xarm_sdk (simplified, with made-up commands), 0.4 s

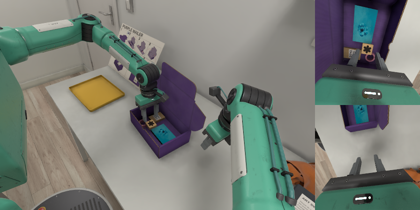R 620 -226 200, -3 27 -96, 99 10 0, 40. L 559 72 77, 0 -9 -100, -100 -9 0, 49. Base. Camera 294 -460 660, 37 66 -65, 88 -47 2
right.set_servo_cartesian([619.6, -225.8, 200.1, -179.8, -15.7, 95.9])
right.set_gripper_position(310)
left.set_servo_cartesian([558.7, 71.7, 77.4, 179.7, -5.4, -85.0])
left.set_gripper_position(375)
base.move(0.0, 0.0, 0.0)

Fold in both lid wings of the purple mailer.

right.set_servo_cartesian([619.7, -226.1, 200.0, -179.8, -15.6, 95.9])
left.set_servo_cartesian([559.3, 106.1, 149.6, 179.7, -5.8, -85.0])
base.move(0.1, 0.0, 0.0)
